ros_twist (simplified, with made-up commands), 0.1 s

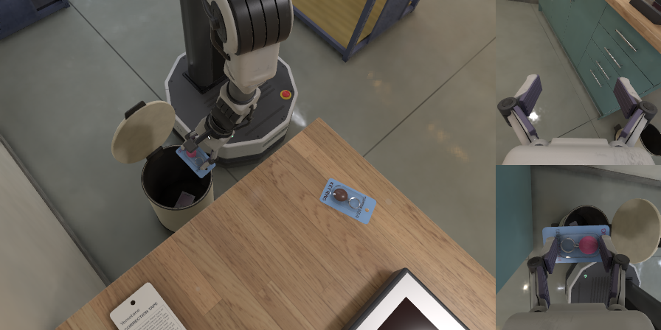R 341 -430 710, -19 -42 -89, -97 -9 25, 57. L 580 316 962, 78 -53 -32, -46 -84 28, 96. Camera 710 -659 1593, -27 32 -91, 67 74 6

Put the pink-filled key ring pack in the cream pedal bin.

right_twist: {linear: {x: -0.103, y: -0.019, z: -0.222}, angular: {x: -0.11, y: 0.06, z: -0.28}}
right_gripper: {position: 0.055}
left_twist: {linear: {x: 0.000, y: 0.000, z: 0.000}, angular: {x: 0.00, y: 0.00, z: 0.00}}
left_gripper: {position: 0.096}
